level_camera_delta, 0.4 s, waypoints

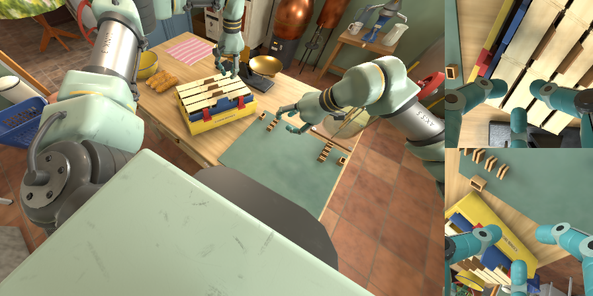R 226 397 350, -28 88 38, -65 12 -75, 39, tips 0 -28 147, 24 14 146, -24 14 146. L 29 371 583, -1 100 0, -100 -1 8, 27, tips 0 21 147, 19 -11 147, -19 -11 146. Base. Head 32 59. Camera 1402, 0 86 51, 100 0 0

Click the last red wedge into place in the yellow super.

R541479450468487472499t500500500i500500500m501500500 L555556475500502499501t500500500i500500500m500500500 B500500500 E500500
